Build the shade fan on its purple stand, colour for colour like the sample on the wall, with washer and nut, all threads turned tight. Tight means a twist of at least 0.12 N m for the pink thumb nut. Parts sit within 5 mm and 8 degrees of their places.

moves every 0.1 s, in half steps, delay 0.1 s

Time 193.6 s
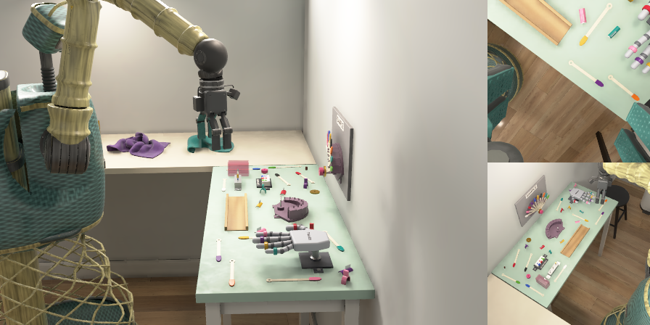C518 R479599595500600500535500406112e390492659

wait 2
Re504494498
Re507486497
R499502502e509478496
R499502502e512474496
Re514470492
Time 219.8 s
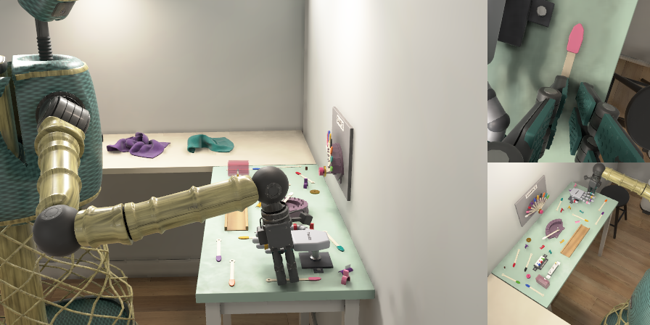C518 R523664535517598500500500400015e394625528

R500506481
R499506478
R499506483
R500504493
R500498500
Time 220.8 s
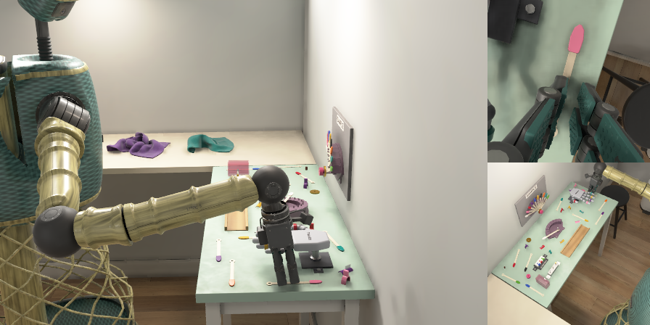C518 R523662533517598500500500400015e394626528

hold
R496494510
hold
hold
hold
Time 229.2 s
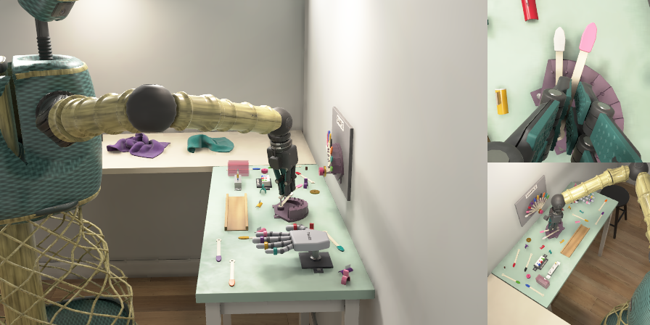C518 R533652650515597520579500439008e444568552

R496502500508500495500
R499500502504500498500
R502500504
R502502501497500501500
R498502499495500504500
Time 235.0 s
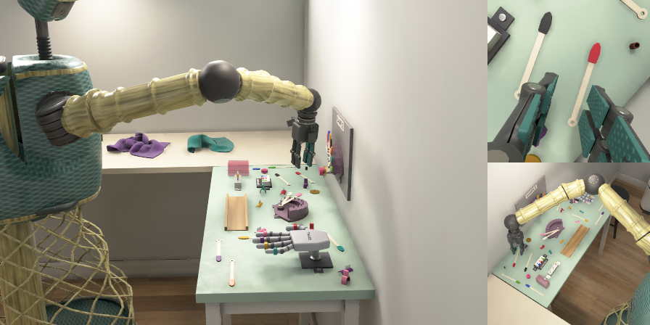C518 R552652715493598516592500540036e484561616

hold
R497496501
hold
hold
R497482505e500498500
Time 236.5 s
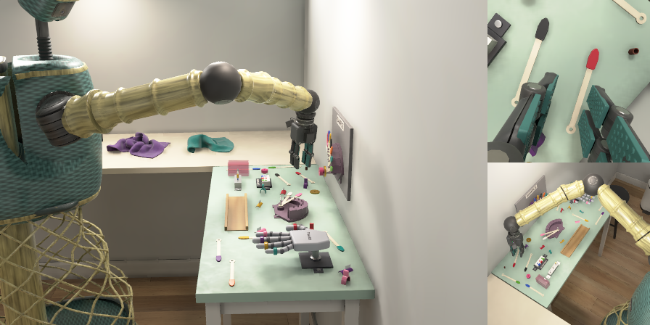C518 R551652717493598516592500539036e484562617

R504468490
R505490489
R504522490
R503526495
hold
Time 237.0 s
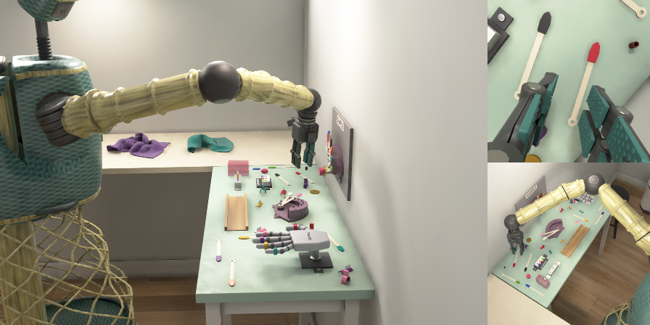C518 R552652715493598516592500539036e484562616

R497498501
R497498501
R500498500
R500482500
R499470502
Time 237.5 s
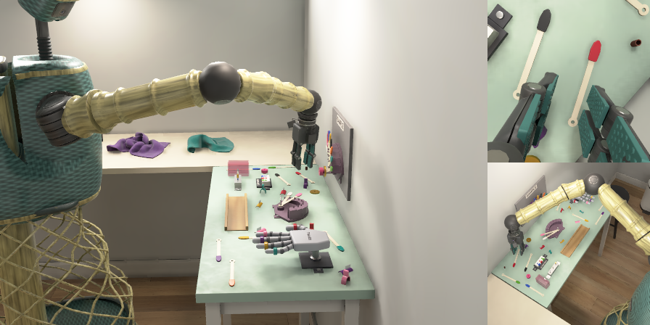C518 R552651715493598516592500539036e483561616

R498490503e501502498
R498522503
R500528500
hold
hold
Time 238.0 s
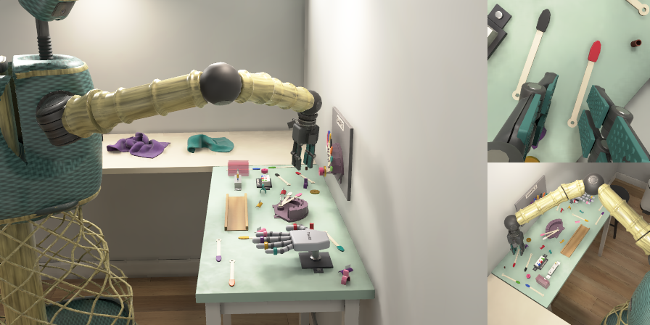C518 R552652715493598516592500539036e484562616

hold
hold
hold
R499500502
hold
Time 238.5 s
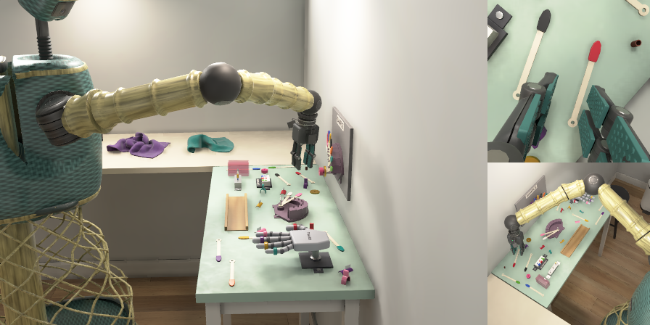C518 R552652715493598516592500539036e484562616

hold
R500500500
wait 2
R497482505
R496468510
R494488513
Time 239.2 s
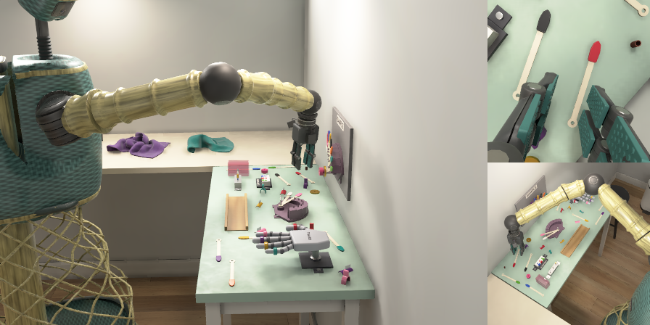C518 R552650716493598516592500539036e483560616

R495520511
R496526507
R499510502
hold
hold
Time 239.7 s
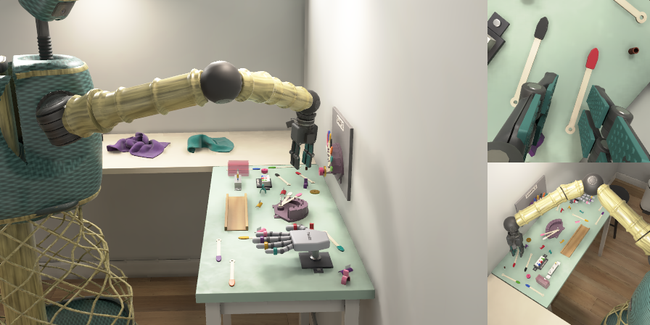C518 R551652717493598516592500539036e484561617

hold
hold
R501480498
R500468496e495492492
R500490496e499502494
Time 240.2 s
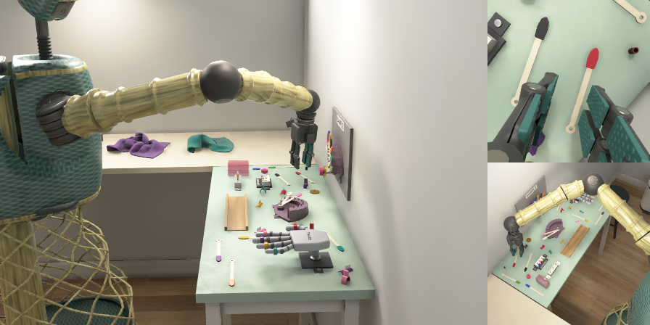C518 R551650717493598516592500539036e483560617

R500522496e504514500
R501526498
hold
hold
hold
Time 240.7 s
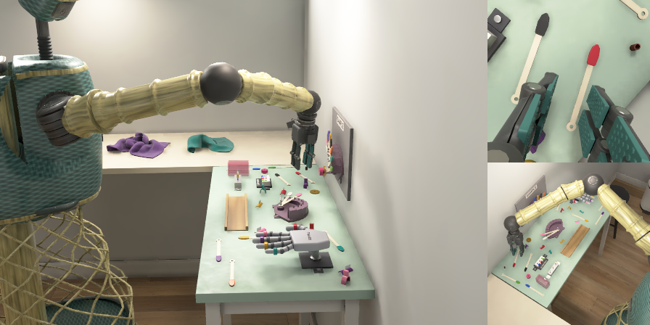C518 R551652716493598516592500539036e484562616

hold
hold
R502512497500500500494
R504526493
R503544495
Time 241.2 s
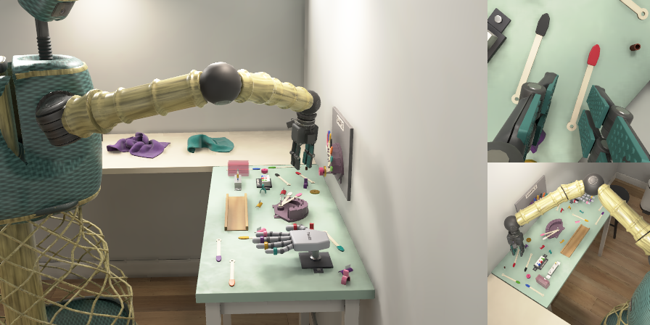C518 R552654716493598516592500539031e484563616

R501552498
R498542499
R500526500e505516503
R499514502e503514499
R500510500
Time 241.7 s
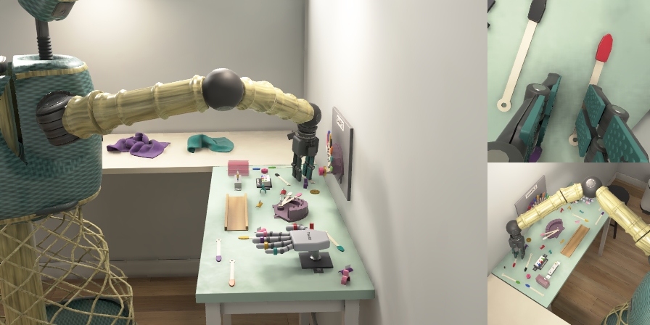C518 R552664715493598516592500539030e485567617

hold
hold
hold
R496506500
R486506500
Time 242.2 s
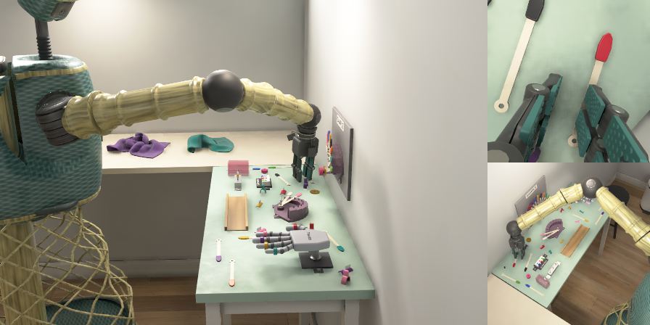C518 R552664715494598516592499539030e485567617

R474506500
R468506499
R469506500
R480506502
R492504502
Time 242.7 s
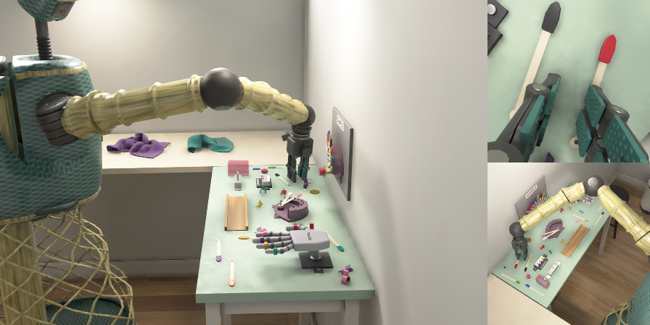C518 R546664715494598516592499539030e484565614

R497496501
R502490501499500502485
R520486506
R535486512e508510521
R524492510
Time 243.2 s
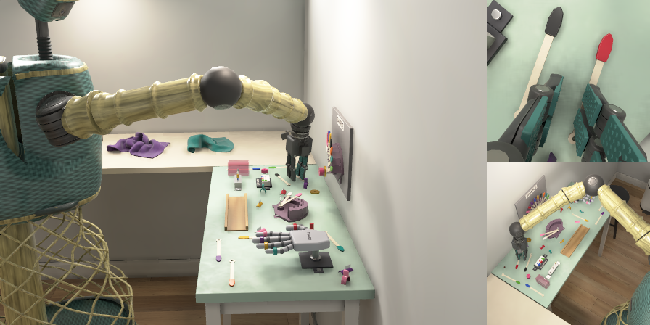C518 R549662716494599516592500539015e485565617

R508498503
hold
hold
hold
hold
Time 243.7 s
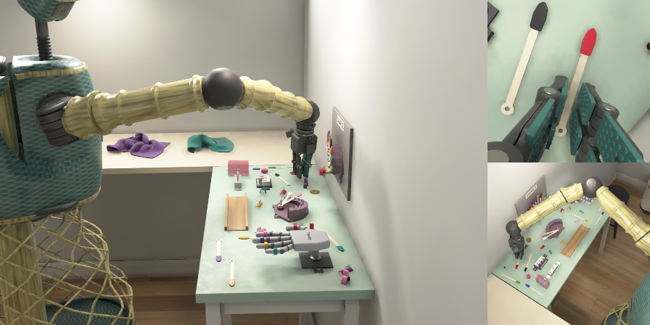C518 R551661717493599516592500539015e485566617

hold
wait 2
R503504502
R506510501
R503514502
R502514501
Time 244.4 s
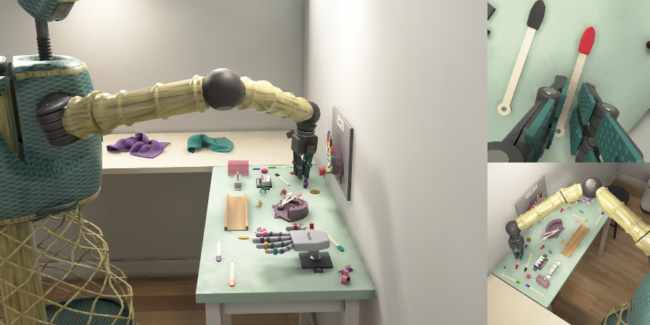C518 R552663717493599516592500539015e486567618

R500510500
R499506502
R499508502500500500493
hold
R500508500500500500494
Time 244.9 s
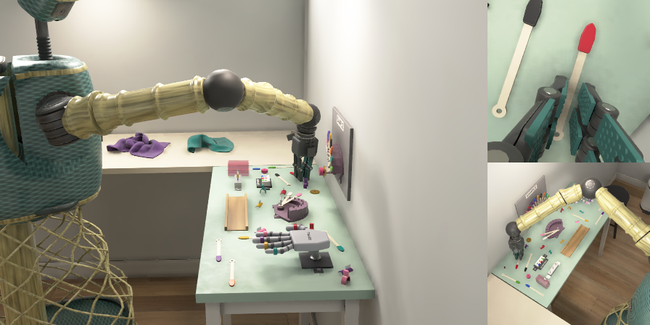C518 R552664717493599516592500539008e486567619

hold
hold
R500506500502500501497
hold
hold
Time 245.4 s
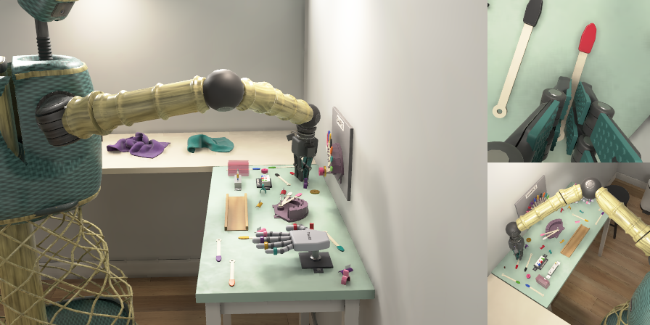C518 R552664717493599516592500539008e486567619

R500490500
R498470499
R496436488500504500500
R491414469500512500500e479460458
R485428434500530500500e467464425
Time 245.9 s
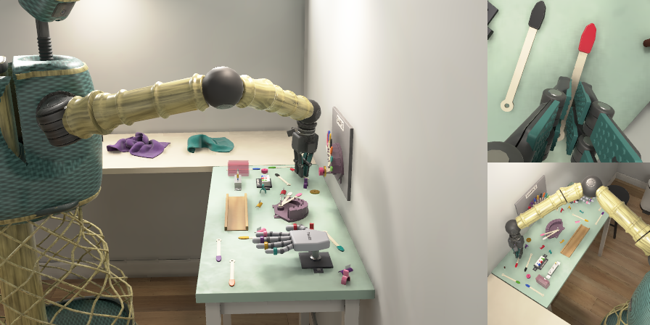C518 R552655715494599516593500537008e483561614

R479458402500548500500e456468401
R476484384500560500500e447478389
R475494381500568500500e443484391
R475500381500572500500e440488396
R474498380499574502500e437492401
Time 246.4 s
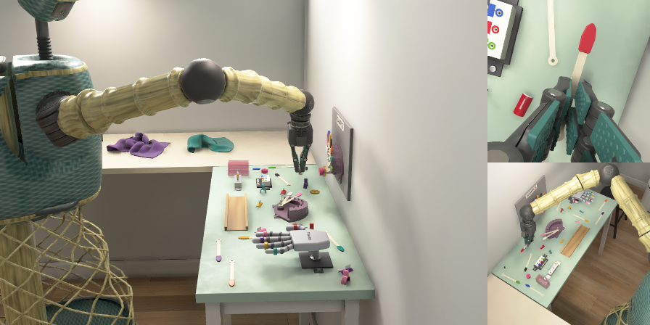C518 R546647687503598517599499486008e469555586

R474498380499574502500e435498408
R476500384499570502500e435506412
R478500392499560502500
R479500405499550502500
R484498424499536502500
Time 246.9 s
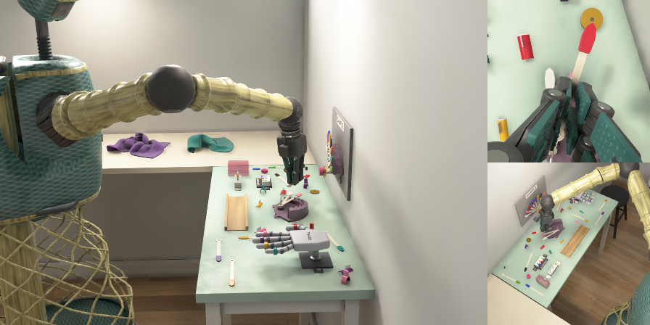C518 R539647656512598513573500431008e452558563

R488500440497524501500
R494506468497514501500
R497512489
R500510500
hold
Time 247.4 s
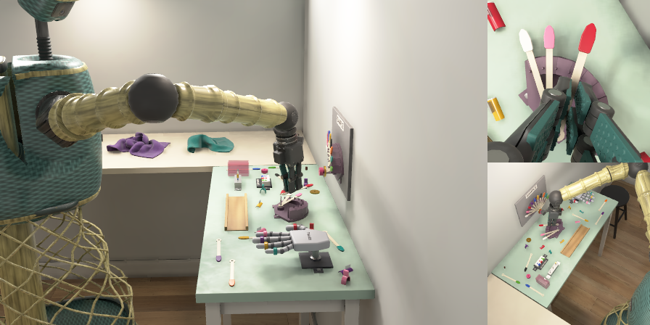C518 R537649646513599511560500420008e447560558

hold
hold
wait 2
R498498503
R500496504
hold
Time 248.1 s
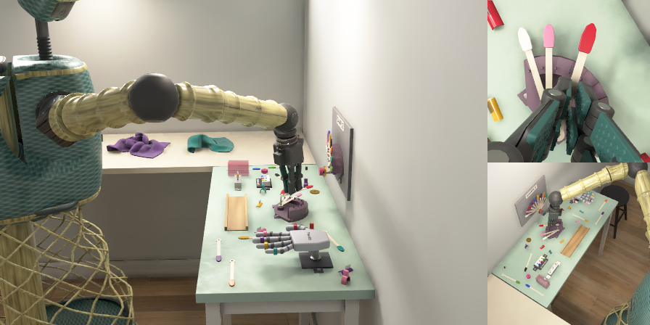C518 R537649646513599510560500420008e448560558

R499498502
hold
hold
R493502507e501506498
R489506514
R489508514
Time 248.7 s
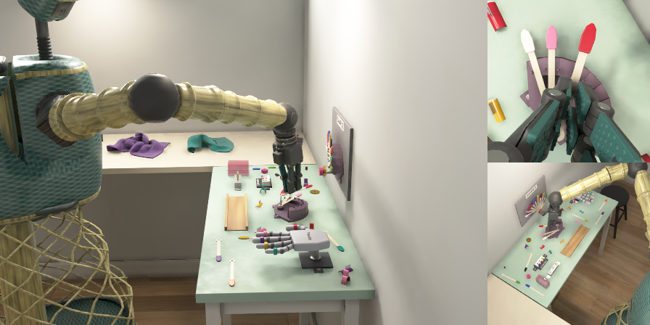C518 R536650647513599511561500420008e448560558

R491506511
R494504506
R499504502
R502504501
hold
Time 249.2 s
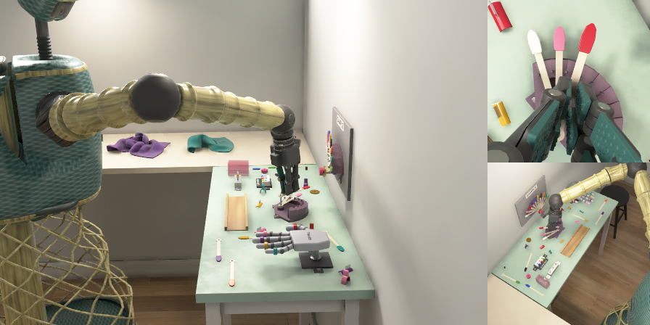C518 R535652649513599510560500420008e448560559

R498500499
R496500500
R496502502
R500502504
R502502504
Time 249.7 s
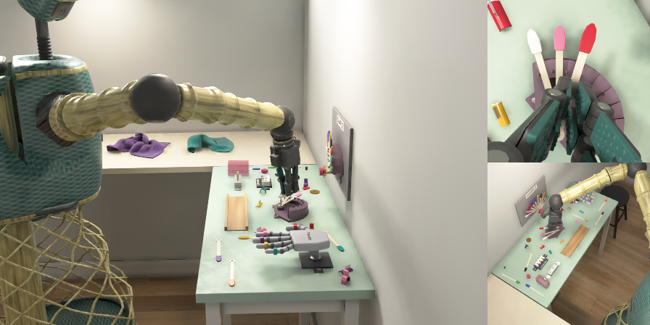C518 R535652649513599510560500420008e449560559

R503500502
hold
hold
R499498502503500495500
R496498500506500490500
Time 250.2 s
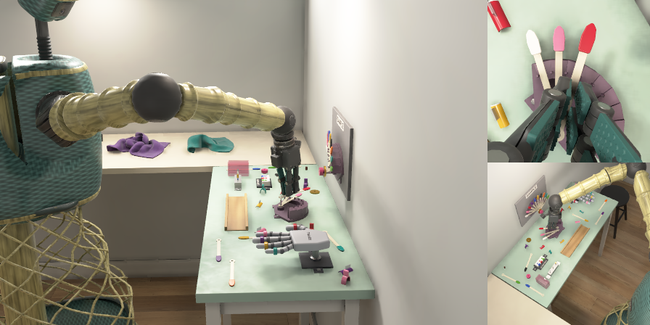C518 R535652649514598511561500420008e448560559

R497500498510500487500
R497504498510500487500
R497504498509500489500
R496500500505500492500
R499498502
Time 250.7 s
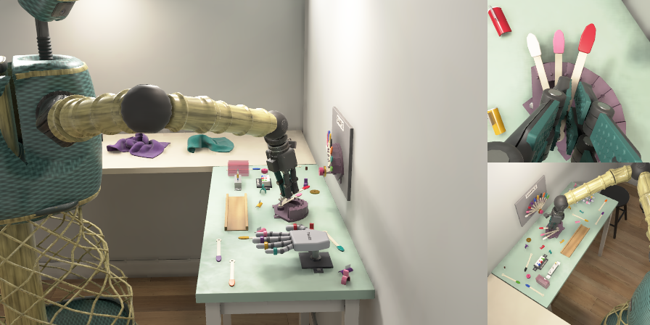C518 R534653648524595518561500420008e443566552

R502500504
R502502501499500502500
R500502500497500505500
R500504500496500507500
R502504504494500506500
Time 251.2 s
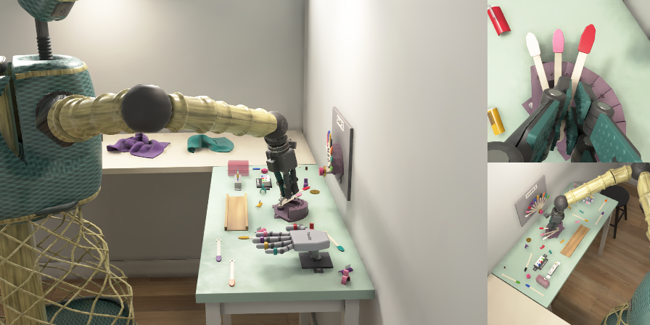C518 R534654648521596517560500420008e444564554

R502510504495500504500
R501516503497500505500
R501520503496500507500e517500515
R501518503493498507500
R499514502494500506500
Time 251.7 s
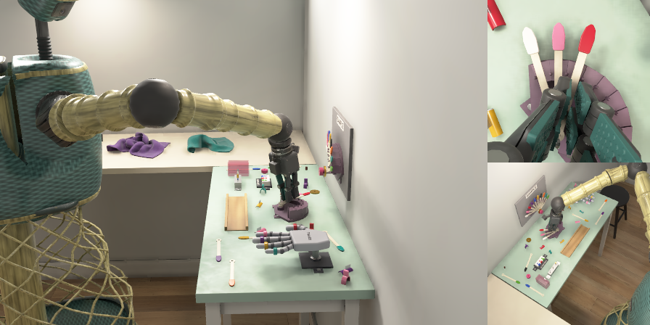C518 R535658649515598512561500421008e449562558

R499508502498500503500
R499504502499500502500
hold
hold
hold
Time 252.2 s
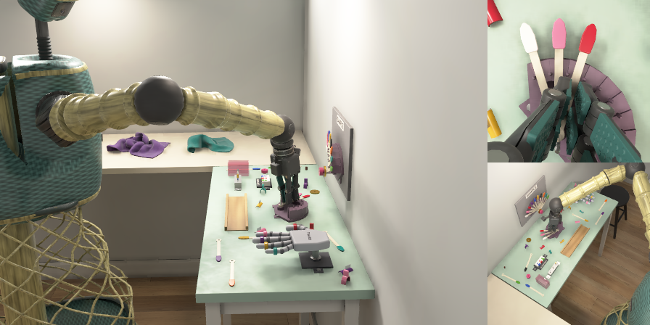C518 R535659649514599511561500420008e450562560

R500500500500500500507
hold
hold
hold
R499492502
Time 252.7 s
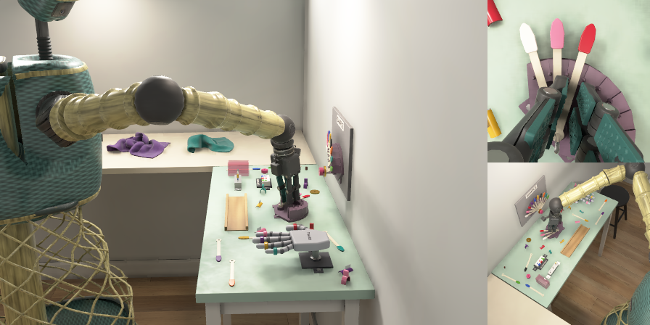C518 R535659649513599510561500421015e450562560

R499478502
R490458489500508500500
R471440470500522500500
R451446446500544500521e436524436
R435470424500568500500e423552423
